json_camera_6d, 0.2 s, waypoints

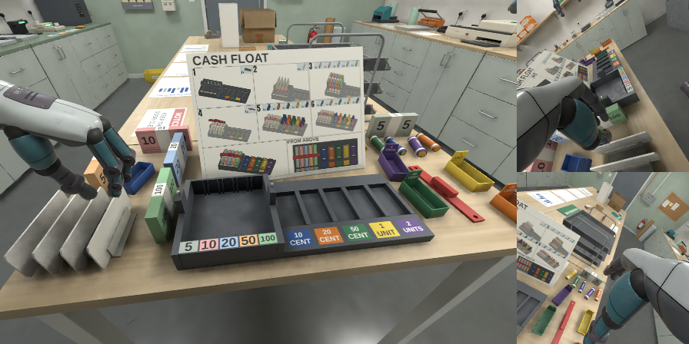R 437 -230 306, 0 78 62, -12 -62 78, 119, tips 21 -14 152, 30 130 154, 6 130 155. L -251 23 361, 5 77 64, -95 23 -19, 17, tips 21 -38 154, 30 -75 155, 6 -76 155. Base. Head -7 39. Camera 369, 0 -78 -62
{"right": {"position": [0.437, -0.230, 0.306], "rotation": [-0.993, 0.073, -0.096, -0.121, -0.620, 0.775], "gripper": 0.119, "thumb": [0.021, -0.014, 0.152], "index": [0.030, 0.130, 0.154], "middle": [0.006, 0.130, 0.155]}, "left": {"position": [-0.251, 0.023, 0.361], "rotation": [0.292, 0.603, -0.742, -0.955, 0.226, -0.193], "gripper": 0.017, "thumb": [0.021, -0.038, 0.154], "index": [0.030, -0.075, 0.155], "middle": [0.006, -0.076, 0.155]}, "base": [0.000, 0.000, 0.000], "head": [-0.120, 0.673]}

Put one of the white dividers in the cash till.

{"right": {"position": [0.437, -0.231, 0.307], "rotation": [-0.993, 0.075, -0.094, -0.120, -0.619, 0.776], "gripper": 0.119, "thumb": [0.021, -0.014, 0.152], "index": [0.030, 0.130, 0.154], "middle": [0.006, 0.130, 0.155]}, "left": {"position": [-0.261, 0.060, 0.357], "rotation": [0.163, 0.614, -0.772, -0.985, 0.147, -0.090], "gripper": 0.011, "thumb": [0.022, -0.044, 0.152], "index": [0.030, -0.071, 0.154], "middle": [0.006, -0.074, 0.154]}, "base": [0.000, 0.000, 0.000], "head": [-0.120, 0.673]}
